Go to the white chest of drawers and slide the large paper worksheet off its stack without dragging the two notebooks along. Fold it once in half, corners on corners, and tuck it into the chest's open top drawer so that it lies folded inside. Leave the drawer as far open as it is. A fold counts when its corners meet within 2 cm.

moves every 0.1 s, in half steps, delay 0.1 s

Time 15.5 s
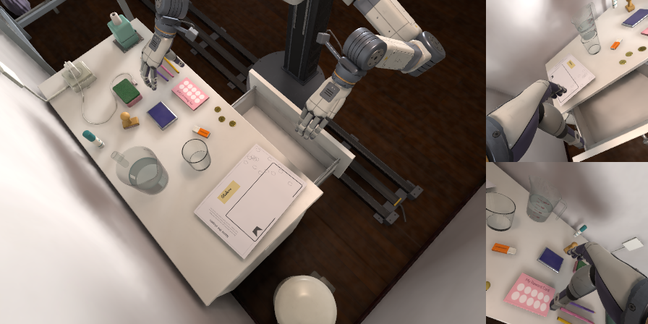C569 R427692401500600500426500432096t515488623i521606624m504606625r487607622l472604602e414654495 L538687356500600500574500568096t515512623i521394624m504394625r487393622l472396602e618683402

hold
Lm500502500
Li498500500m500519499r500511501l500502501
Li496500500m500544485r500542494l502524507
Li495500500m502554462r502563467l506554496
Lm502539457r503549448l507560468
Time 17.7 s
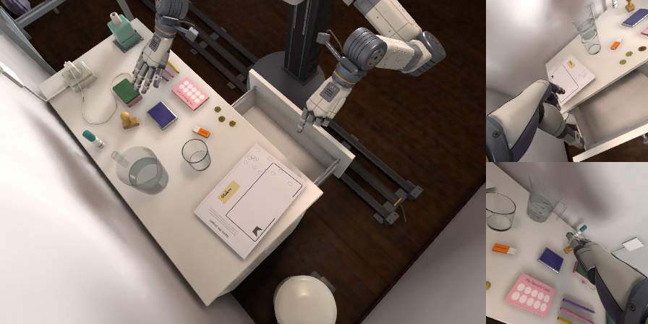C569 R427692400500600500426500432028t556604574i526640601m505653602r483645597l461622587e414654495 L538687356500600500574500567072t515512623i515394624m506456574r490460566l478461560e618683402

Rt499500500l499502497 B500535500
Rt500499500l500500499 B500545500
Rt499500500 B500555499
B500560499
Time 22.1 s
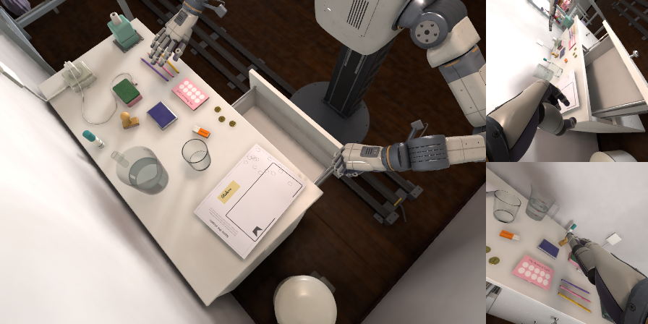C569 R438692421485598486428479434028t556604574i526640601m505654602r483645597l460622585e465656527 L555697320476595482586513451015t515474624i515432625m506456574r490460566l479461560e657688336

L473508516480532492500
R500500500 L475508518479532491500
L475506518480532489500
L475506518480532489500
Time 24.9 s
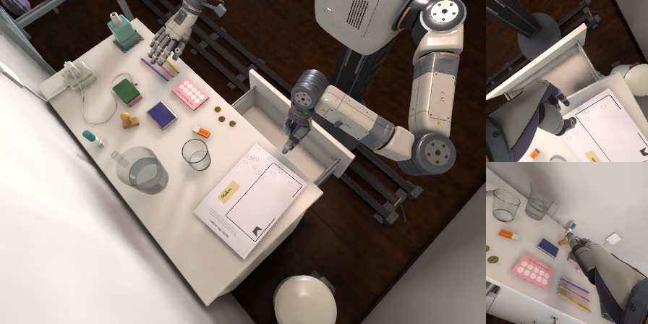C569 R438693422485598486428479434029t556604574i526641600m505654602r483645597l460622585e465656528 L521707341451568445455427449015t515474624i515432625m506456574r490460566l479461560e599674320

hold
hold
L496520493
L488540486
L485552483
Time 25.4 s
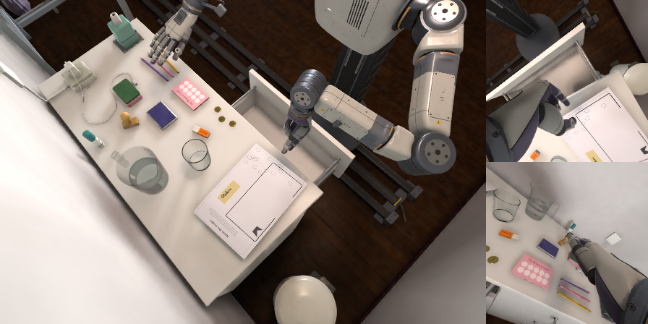C569 R438693422485598486428479434029t556604574i526641600m505654602r483645597l460622585e465656528 L520708341451568445455427450015t515474624i515432625m506456574r490460566l479461560e598673320

L483550483
L486542486
L490532487
L488522486
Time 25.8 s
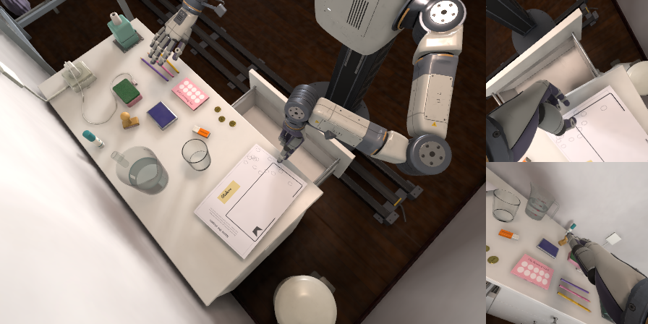C569 R438693422485598486428479434029t556604574i526641600m505654602r483645597l460622585e465656528 L517718337452568445454427449015t515474624i515432625m506456574r490460566l479461560e598677321

L485514483
L483506481
L483502481t501494500i500504500
L485498483
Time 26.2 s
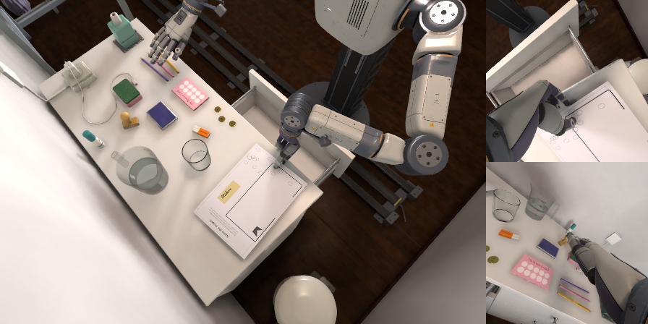C569 R438693422485598486428479434029t556604574i526641600m505654602r483645597l460622585e465656528 L514721334451568445454427449015t515474624i515432625m506456574r490460566l479461560e598678321

L490498487i500504500
L494500494t500498499
Lt500490497i501511497m500500498r500500498l500500498
L500500500t500497499i500504499m500500501r499500500l500500499
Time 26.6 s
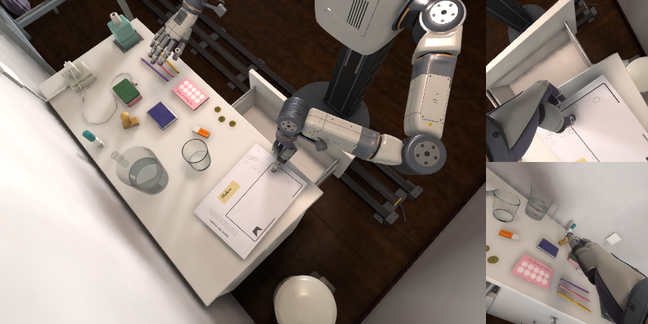C569 R438693422485598486428479434029t556604574i526641600m505654602r483645597l460622585e465656528 L512721331451568445455427449007t516468624i516436625m506456574r490460566l479461560e596678321

Lt500491497i501509497m500500498r500500498l500500498
Lt499506502i499494502m500500501r500500501l500500501
Lt500501501i500499501
Lt501496499i501505499m500500498r500499498l501499498
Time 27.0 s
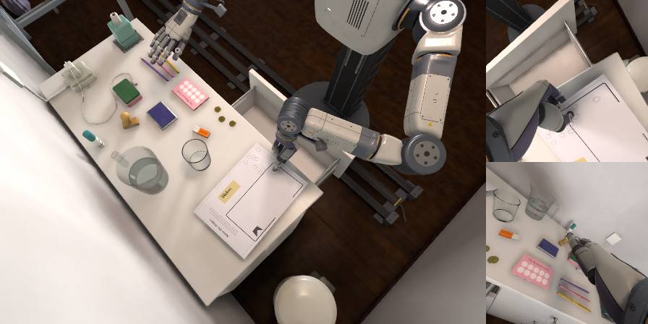C569 R438693422485598486428479434029t556604574i526641600m505654602r483645597l460622585e465656528 L512721331451568445455427450000t515461622i516444623m506456573r490460565l478461558e596678321

Lt501491497i501509497r500500497
Lt500496499i500504499m500500497r500500497
Lt500501501i500499501m500500497r500500497l500500498
Lt500502501i500497501m500500497l500500498
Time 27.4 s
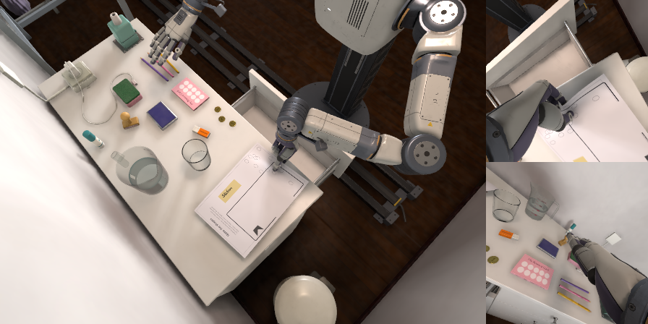C569 R438693422485598486428479434029t556604574i526641600m505654602r483645597l460622585e465656528 L512721331451568445455427450000t516460622i517446623m506456571r490459563l479460557e596678321

Lt500502501m500500497r500499498
Li499498501m500500499
Lt499502501i499498501m500500501r500500501l500500501
Lm500500502r500500502l500500502
Lt500498500i500502500m500500502
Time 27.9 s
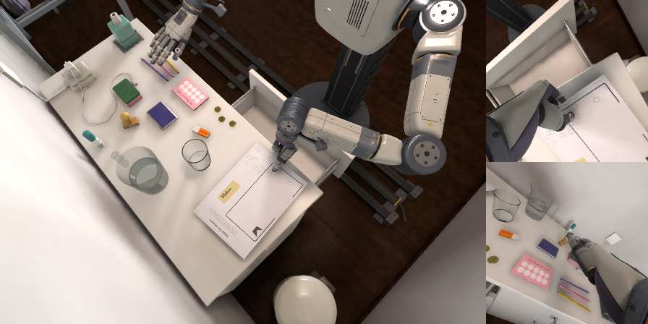C569 R438693422485598486428479434029t556604574i526641600m505654602r483645597l460622585e465656528 L512721331451568445455427450000t515463624i516442625m506456568r490459560l479460555e596678321

Lt501496499i501504499l501500500
L500498500t501496499i501505499m500500499r500500498l500500499
L500492500t500497499m500500498l500500498
L500482500m500500497
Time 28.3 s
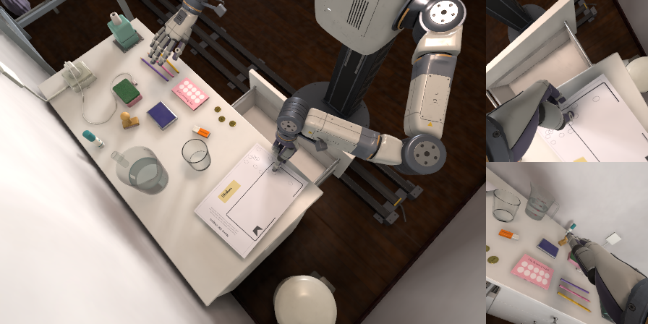C569 R438693422485598486428479434029t556604574i526641600m505654602r483645597l460622585e465656528 L512721331451568445455427449000t516461623i517445624m506456569r490459562l479460556e596678321

L500476500r499499499
L500476500t500498499
L500484500i500502499
Lr500500499
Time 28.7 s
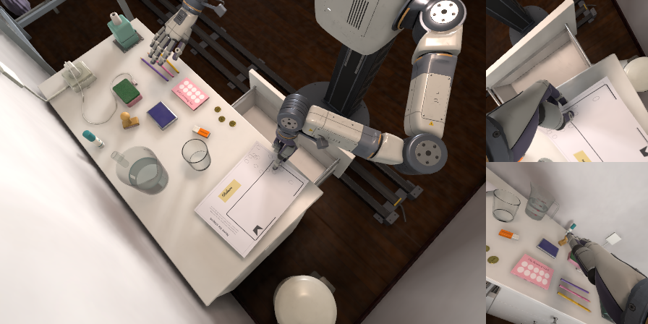C569 R438693422485598486428479434029t556604574i526641600m505654602r483645597l460622585e465656528 L512717331451568445454427449000t516460623i517446624m507456567r490458560l478460554e596676321

Ll501499499
Lt500497500
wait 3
L500490508501498499500
L502478518501496499500
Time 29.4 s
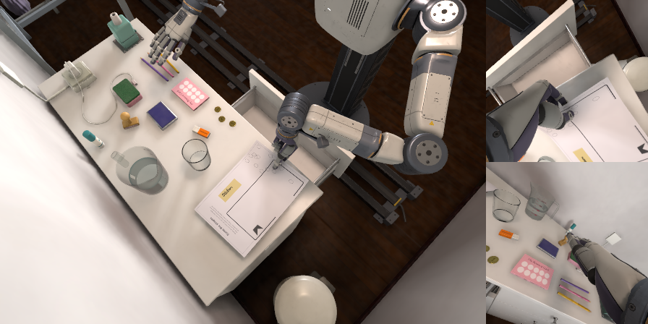C569 R438693422485598486428479434029t556604574i526641600m505654602r483645597l460622585e465656528 L512716331451568445455427450000t515460624i516446624m507456567r490458559l479459553e596676321

L502464532503490500500
L502456547503486500500
L501448557504482498500e462464502
L499444562506478497500e455438501
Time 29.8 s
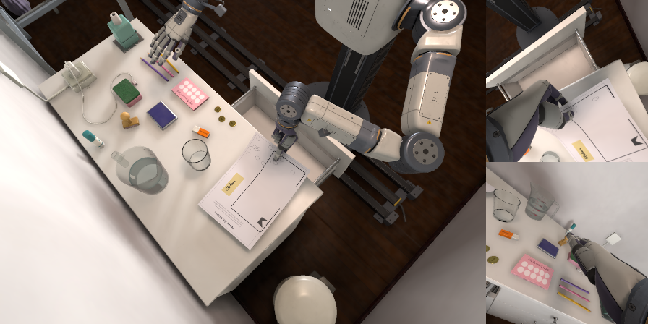C569 R438693422485598486428479434029t556604574i526641600m505654602r483645597l460622585e465656528 L513710337455569443457428445000t515460624i516446624m507456567r490458559l479459553e592674321

L494442564507474496500e449422504
L490444562508472497500e451420508
Re500504500 L480446556508470497500e449424515
Ri501502497e500504500 L473448549508468497500e447438521
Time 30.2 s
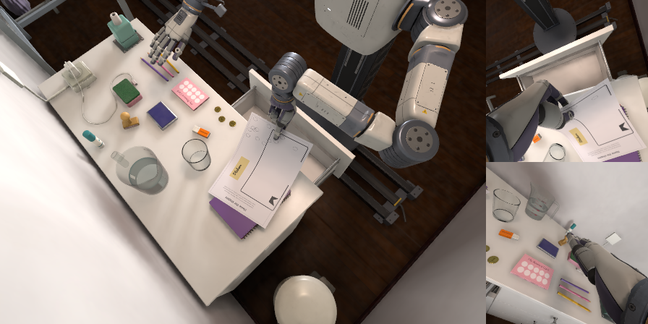C569 R438693422485598486428479434029t556604574i526641600m505654602r483645597l460622585e465656528 L512699349465572440465431437000t515460624i516446624m507456567r490458559l479459553e583660322

L464450543510464498500e443458528
L461454540510464498500e451456528
Re500496500 L458456538508464500500e454448531
L457454536508464500500e455458532
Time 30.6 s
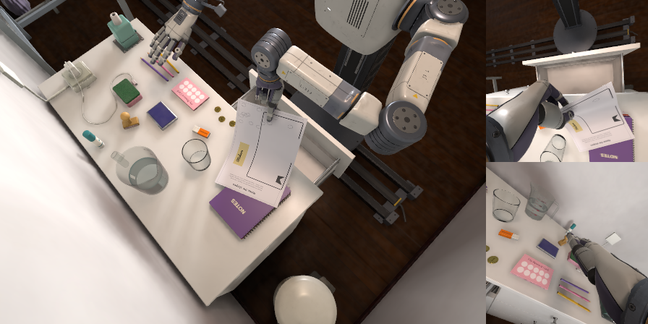C569 R438693422485598486428479434029t556604574i527641600m505654602r483645597l460622585e465657528 L506688360483577438482436425000t515460624i516446624m507456567r490458559l479459553e572649327

L458456535508464500500e458470532
L458462532508464500500
L455468524509462503500
L457474517507462504500
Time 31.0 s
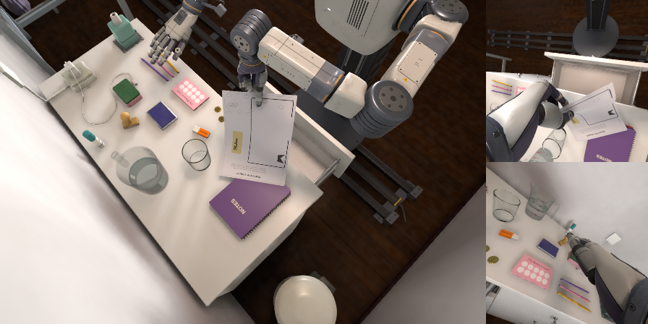C569 R438693422485598486428479434029t556604574i527641600m505654602r483645597l460622585e465656528 L498679367500580441503441420000t515460624i516446624m507456567r490458559l479459553e562641334

L456478511507464504500
L456480508507464504500
L456482508506464503500
L456484508504464504500
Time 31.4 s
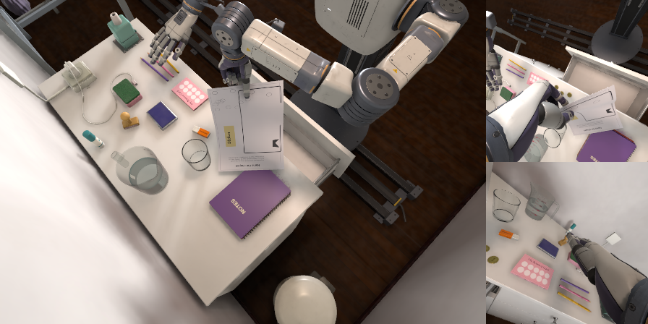C569 R438693422485598486428479434029t556604574i527641600m505654602r483645597l460622585e465656528 L490674370513584447526446420000t515460624i516446624m507456567r490458559l479459553e556639340

L456484508506464506500
L456482508506464506500
L459482508506466503500
L463484506506468503500e482484527
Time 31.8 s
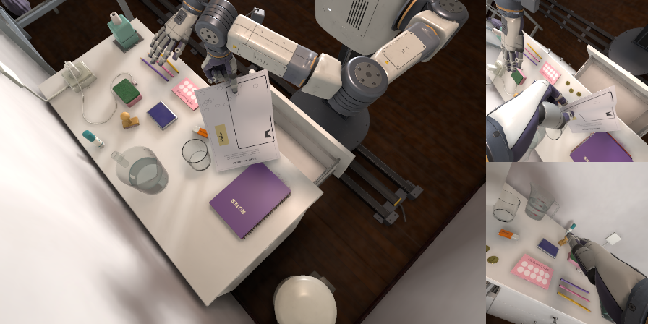C569 R438693422485598486428479434029t556604574i527641600m505654602r483645597l460622585e465656528 L481671372524586456547450428000t515460624i516446624m507456567r490458559l479459553e551637346

L473490505504476504500e489484517
L480492503503484503500e495484514
L490496502501492501500e497488509
hold
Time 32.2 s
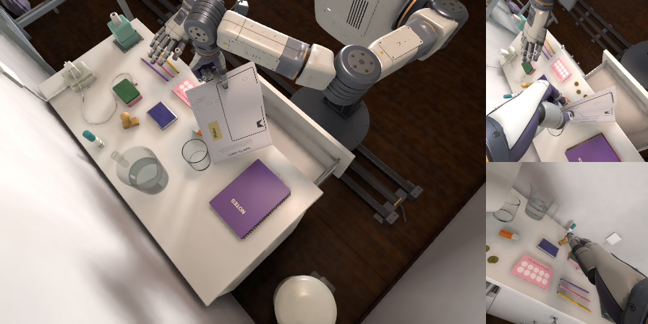C569 R438693422485598486428479434029t556604574i527641600m505654602r483645597l460622585e465656528 L475669374530588463560453435000t515460624i516446624m507456567r490458559l479459553e548634351

hold
hold
hold
hold
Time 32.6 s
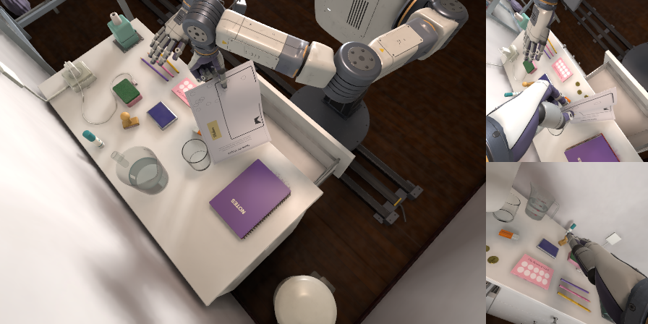C569 R438693422485598486428479434029t556604574i527641600m505654602r483645597l460622585e465656528 L475668374530588464562453437000t515460624i516446624m507456567r490458559l479459553e548633351

hold
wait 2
R512508487499500501500 L497508500507496496500e500500503
R525516471497502503500 L496516499515490493500e497502503
R537524458496502504500 L497526494524490495500e505514489
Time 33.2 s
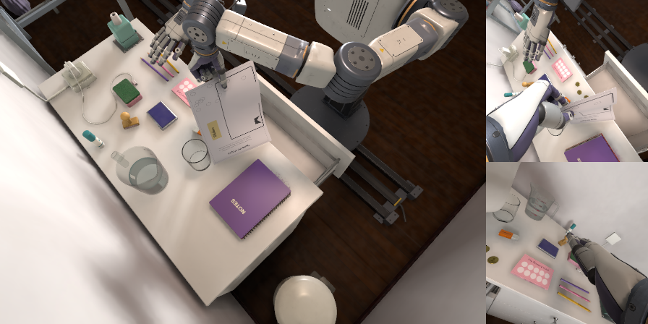C569 R438693421485598486428479434029t555604574i527641600m505654602r483645597l460622585e465656528 L475668374531588464561453437000t515460624i516446624m507456567r490458559l479459553e548633351

R543526452497504506500 L503536489528492502500e519534466
R546528449497504506500 L507548481530494512500
R547528448496504504500 L511552477529498519500
R546528449494502506500 L516552474529500525500
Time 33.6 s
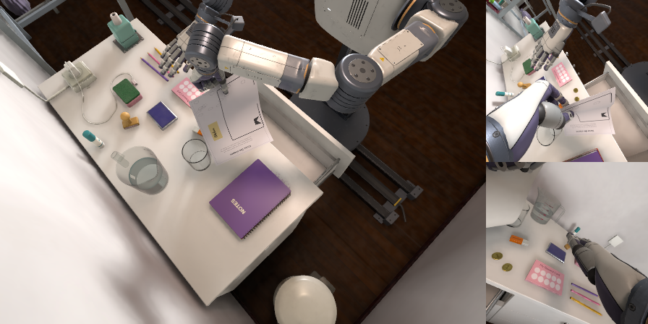C569 R447698412481597484427475437029t555604574i527641600m505654602r483645597l460622585e460660518 L475676373532593484566466433000t515460624i516446624m507456567r490458559l479459553e551639346

R546528449494502506500 L519550474529500528500
R546528449494504506500 L522546471528498529500
R546528449497504506500 L525542468528500529500
R544528448497504506500 L528538468529500528500
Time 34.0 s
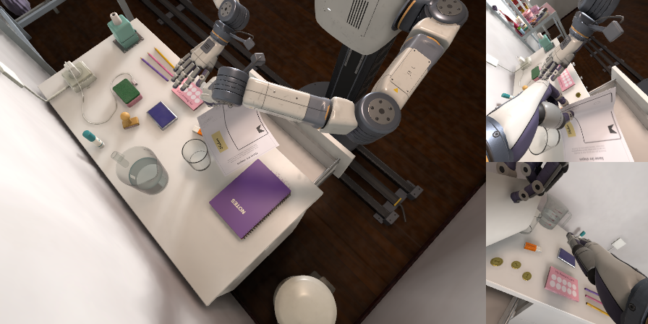C569 R455703402477595481427470439029t555604574i527641600m505654602r483645597l460622585e456666505 L477685369517599502569489429000t515460624i516446624m507456567r490458559l479459553e564654332

R541528448494504506500 L529536470529500528500
R540530447494504506500e494506417 L529538470529500528500
R537530447494504506500e489456407 L528538468529500528500
R531526447496504507500e492428398 L528536468529500528500
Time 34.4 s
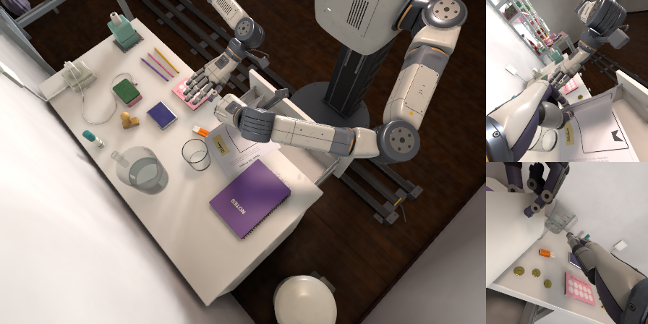C569 R464710390472594478426465443029t555604574i527641600m505654602r483645597l460622585e455671488 L483694363494597524568521430000t515460624i516446624m507456567r490458559l479459553e579669325

R530524448496504507500e501430398 L530536468529500528500
R531526450496504507500e512452398 L530536468529500528500
R529526453496504507500e516472411 L529536467527500526500
R524528457496502504500e522480419 L529536467527500526500
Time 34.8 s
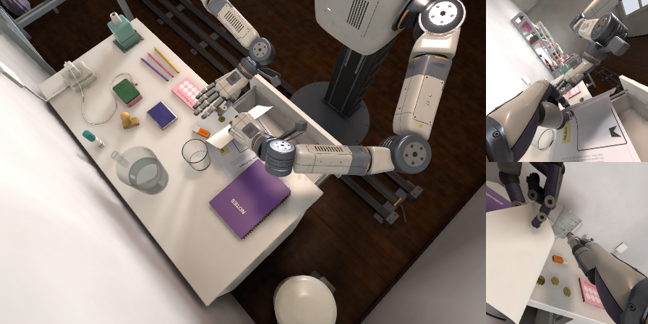C569 R471715379467591476426459446029t555604574i527641600m505654602r483645597l460622585e455658467 L488701357476587543561548437000t515460624i516446624m507456567r490458559l479459553e592684325

R522528463496502504500e522482430 L529536470526500525500e526538511
R519528468496500504500e523486439 L526534473523500522500e526554525
R515526473497500506500e521490446 L523532475519500521500
R514526477499500504500e522494451 L521534481517500517500
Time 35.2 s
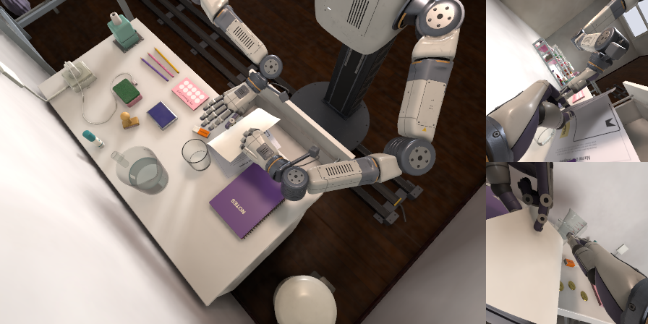C569 R475720372463589474427455449029t555604574i527641600m505654602r483645597l460622585e459655452 L492707351463574556552567447000t515460624i516446624m507456567r490458559l479459553e599695328

R512522479497500503500e520494459 L515524481514500514500e504516510
R510518484497500503500e516498469 L512520487510500510500e500512511
R507514490e512502479 L508516491506502506500e499514513
R503508494
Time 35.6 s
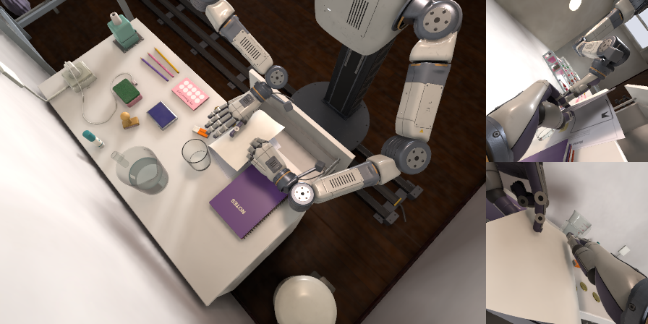C569 R478725366460587472429451450029t555604574i527641600m505654602r483645597l460622585e463654443 L497713347454561565543579456000t515460624i516446624m507456567r490458559l479459553e601702332

hold
hold
L501500501
hold
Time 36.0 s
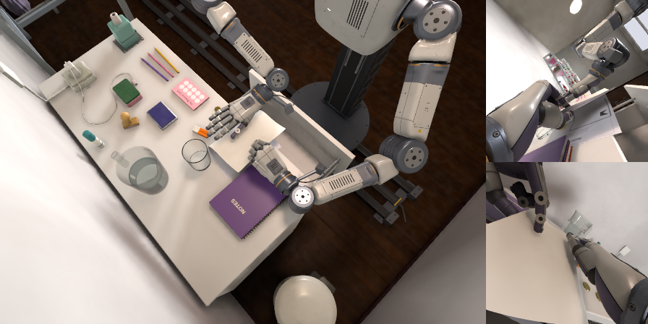C569 R478726366460587472429451450029t555604574i527641600m505654602r483645597l460622585e464654442 L497714347454560566542580457000t515460624i516446624m507456567r490458559l479459553e601703333

R500500500500502500500 L497502497
R501500499500504500500 L490502493500504500500
R504500496500508500500 L484502490500510500500
R504500493500510500500 L481502488499512499500
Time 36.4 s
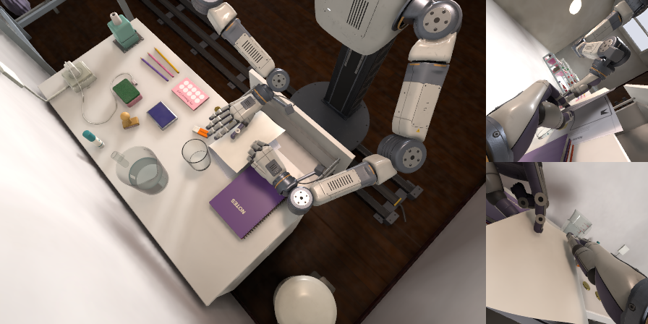C569 R478726366460587472428451451029t555604574i527641600m505654602r483645597l460622585e464654442 L496714346455560567541580456000t515460624i516446624m507456567r490458559l479459553e599703333

R504500493500510500500 L480504486499512499500
R506500494500510500500 L480504486499514499500
R504500496500510500500 L483502489499512499500
R504500496500508500500 L486500492499508499500
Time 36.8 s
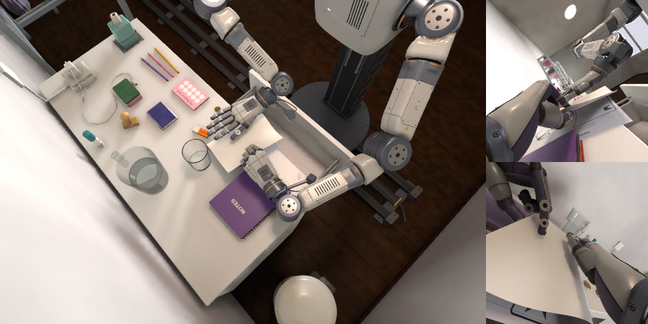C569 R479726364458587475424451457029t555604574i527641600m505654602r483645597l460622585e466656438 L492715343462561570537579452000t515460624i516446624m507456567r490458559l479459553e588699334

R503500497 L491502495499506499500
hold
hold
hold
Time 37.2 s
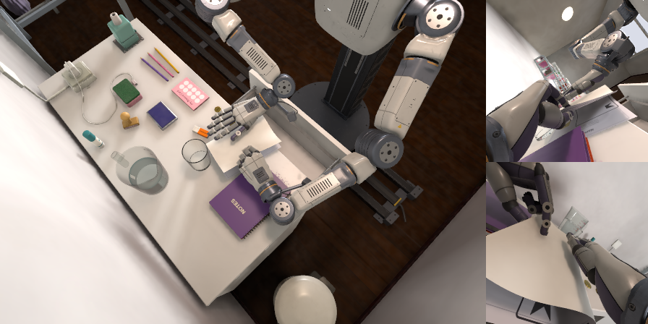C569 R480726364457587476423451459029t555604574i527641600m505654602r483645597l460622585e467657437 L491715342465561571536579450000t515460624i516446624m507456567r490458559l479459553e582696335

hold
R500508500
R501516501 L500502503
R501522501 L500504503
R500522500499500501500 L500506503
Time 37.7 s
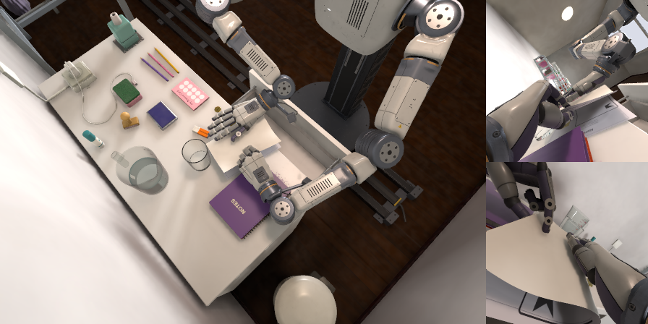C569 R480729364457587477423451459029t555604574i527641600m505654602r483645597l460622585e468658436 L491715343465561571536579450000t515460624i516446624m507456567r490458559l479459553e582696335

R501524501 L499506501497500500500
R501524501 L499504501
R500524500500502500500 L499502501499500499500
R500524500 L501502501
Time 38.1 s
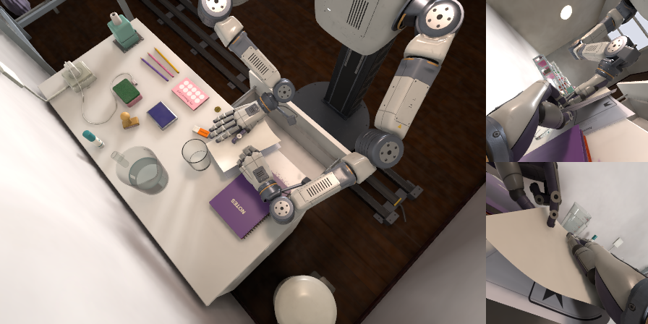C569 R480733364456587476424450459029t555604574i527641600m505654602r483645597l460622585e469661436 L491716343465562570536578449000t515460624i516446624m507456567r490458559l479459553e582697335

R501520501 L500500500t500503500i500498500m500500501r500500502l500501501
R500514500 L501496499t500511501i499489501m500500502r500501505l500501504
L501492499t500517501i499484501m500502505
Ri500502497 L503492497499500499500i499486501r500499503l500500503
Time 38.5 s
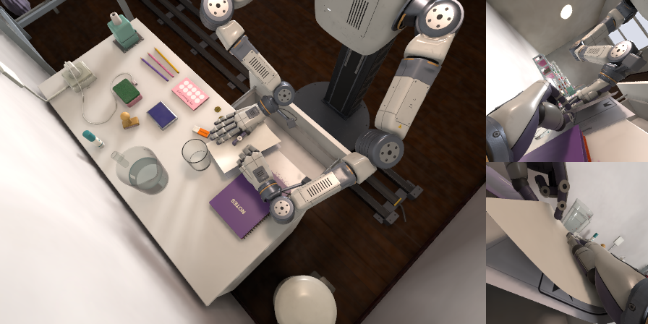C569 R480737364456587476423450460029t555604574i527642600m505654602r483645597l460622585e469664435 L491716343466563570537578449003t515466624i516439625m507456568r490459562l478460556e582697335

R501500501 L503492497t500508500m500501503r500500502l500500502
L503492497497500500500m500499502
L506492494496498499500
L510490490m500499502r500501501l501501501
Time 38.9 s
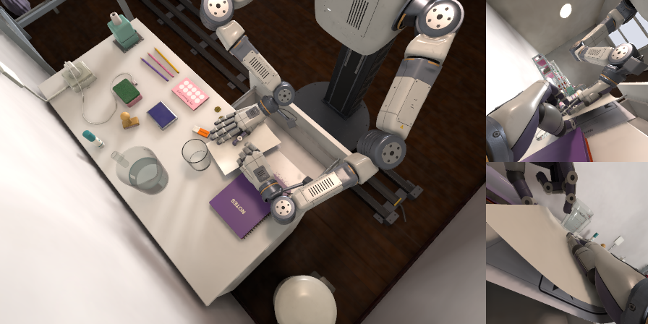C569 R480737364456587476423450460029t555604574i527641600m505654602r483645597l460622585e470664435 L491715343466563569537577448018t515477624i515429625m507458572r490459565l478460558e583696334

L519490483494498497500
L525490480491498497500
L528488477490498496500e536482479
L529486481489498495500e538482478
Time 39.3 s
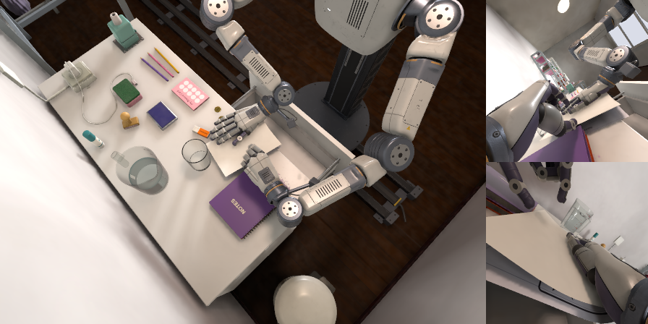C569 R480737364456587476423450460029t555604574i527641600m505654602r483645597l460622585e469664435 L495713339466567566539574445020t515477624i515429625m507457574r490460566l479461559e587695332

L537482491483498492500
L544480500479500491500
L550474509476500488500
L548474513476502488500
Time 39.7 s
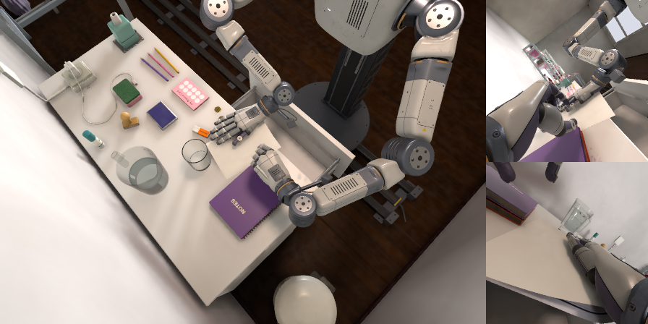C569 R480737364456587476423450460029t555604574i527641600m505654602r483645597l460622585e469664435 L503709337470578555544563436020t515478624i515429625m507457574r490460566l479461559e597691327

L541478515479502491500
L529486511484502493500
L517492505491500495500
hold
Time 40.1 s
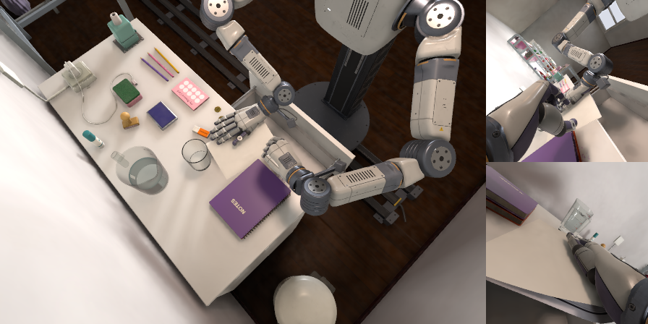C569 R480737364456587476423450460029t555604574i527641600m505654602r483645597l460622585e469664435 L511706339475586545547551428020t515478624i515429625m507457574r490460566l479461559e607687323

hold
hold
hold
R500506500 L503498503494506500500t500501500i500499500
R500512500 L507498507487510499500
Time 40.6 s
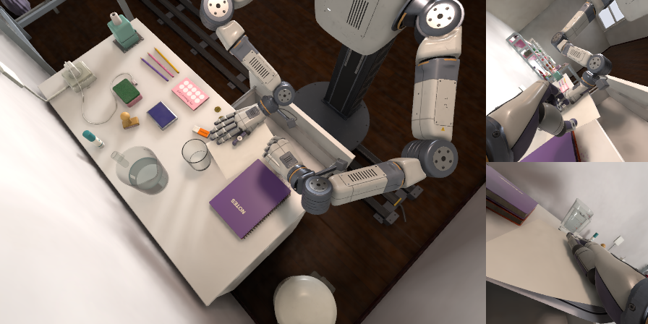C569 R480737364456587476423450460029t555604574i527641600m505654602r483645597l460622585e469664435 L512705339476587544548550427020t515478624i515429625m507457574r490460566l479461559e608687323

R500518500 L510496513482514496500
R500520500 L514496514477516495500
R500520500 L514496514477518495500
R500518500 L514496514477518495500
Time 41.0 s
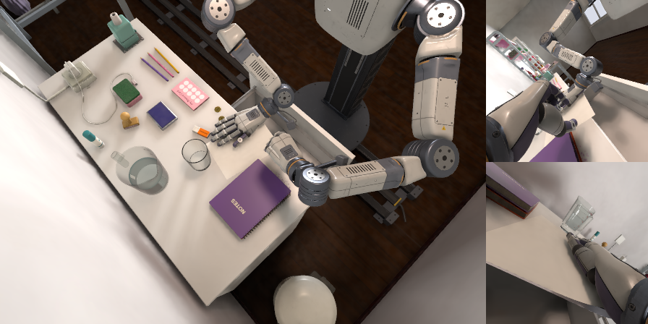C569 R480741364456587477423450459029t555604574i527641600m505654602r483645597l460622585e470666434 L514705341482593533541538417021t515478624i515428625m507457574r490460566l479461559e607684322

R501514499 L513496512479518496500
R501514501501500499500 L514498514479516496500e496476493
L513498512477516495500
L513498512477518495500
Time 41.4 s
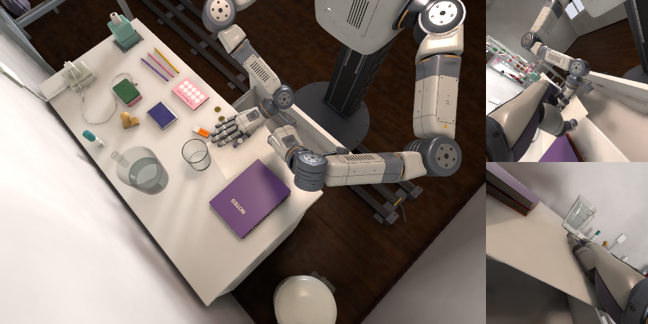C569 R480742364457587476423451460029t555604574i526641600m505654602r483645597l460622585e471667434 L518704343488597520531523408021t515478624i515428625m507457574r490460566l479461559e605680321

Ri500503496 L512498514479518496500
Ri500503495 L513498512479516496500
R499498501503500503500t501500501i500502497 L513498512477516495500
R497482503t502499501 L513498512477518495500
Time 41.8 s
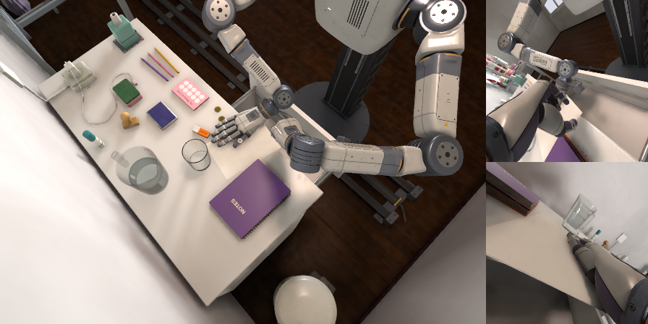C569 R480742364458587476422451460029t555604574i526642599m505654602r483645597l460622585e470667434 L521704346493600505520506402021t515478624i515428625m507457574r490460566l479461559e604676320

R494464503i500501498 L514498514477518495500
R496450507i500501499 L516498515479518496500
R489446517501498499500t499501499 L516496515479516496500
R481448529504494496500 L514498514479516496500
